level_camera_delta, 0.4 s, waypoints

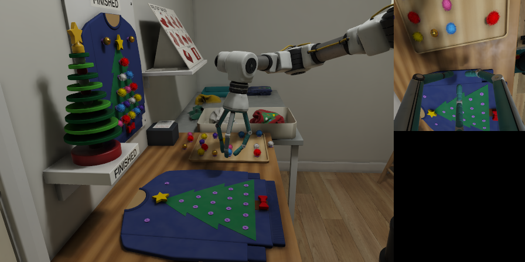R 86 384 882, -17 98 -6, 65 7 -76, 34, tips 0 -23 199, 20 11 199, -21 12 199. Base. Camera 1281, -2 32 95, 100 6 0

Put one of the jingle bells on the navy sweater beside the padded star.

R463511622500483512499t500500500i500500500m500500500 B500500500
